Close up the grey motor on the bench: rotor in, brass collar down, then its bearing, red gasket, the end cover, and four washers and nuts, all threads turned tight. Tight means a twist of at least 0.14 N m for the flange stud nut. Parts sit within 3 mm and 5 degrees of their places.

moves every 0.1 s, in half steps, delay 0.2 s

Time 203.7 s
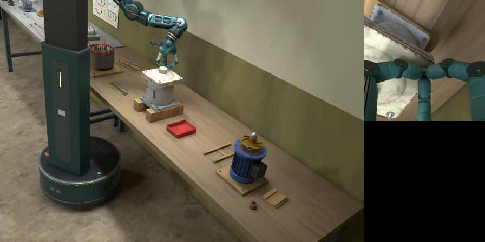C531 R502688709500600500577500564008t500488636i510506636m489506636e451624735

R498502501500400500500t500497500i503502500m497502500
R498500501500394500500t500497500
R500500500500394500500t500499500m498501500
R499500498500394500500i502501500
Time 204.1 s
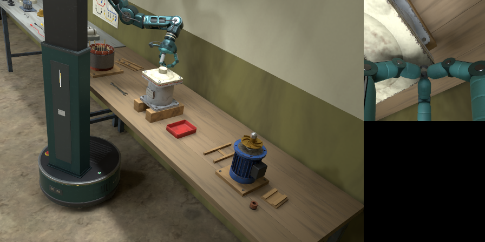C531 R502688709500600500544500590012t500485636i512507636m488507636e443633738

R497500500500394500500t500500501
R497500500500396500500t500499501
R499500498500396500500
R499498498499402498500
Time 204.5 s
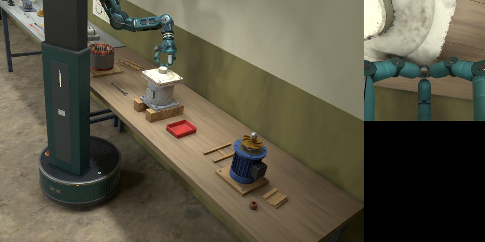C531 R502688709499600500457500590017t500484636i514508636m485508636e431642739

R502498499500440497500
R502500499502478499500
hold
hold
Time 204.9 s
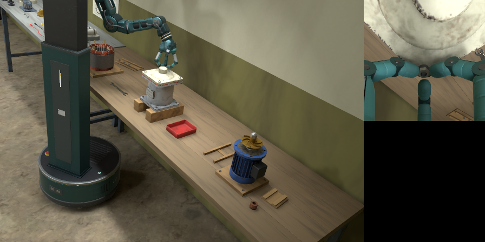C531 R502688709500600499411500546018t500483636i515509636m485508636e425645737

R498502501500504500500t500503500i498499500m502499500
R498502501500512500500t500505500i496498500m504498500
R498502501500546500500t500505500
R498500501500584500500t500505500i496498500m504498500
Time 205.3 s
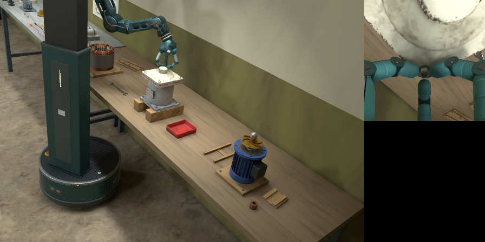C531 R502688709500600500411500545017t500483637i515508636m486508636e425645737

R498500501498602501500t500499499i498499500m504498500
R498502501498606501500t500504496i495497496m506497496
R498502501500606500500t500509492i489494490m511494490
R500502500500606500500t500514490i485491486m515491485
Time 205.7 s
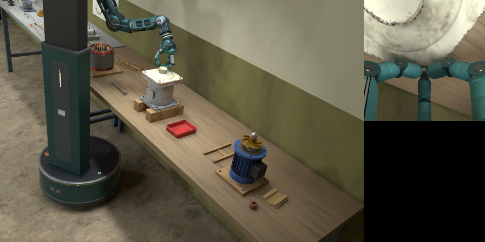C531 R502688709500600500445500584010t500487637i511507637m489506637e429643739

R500500500500606500500t500513491i485491487
R500500500500604500500i485491488
R500500500500604500500t500512492
R498500501500598500500
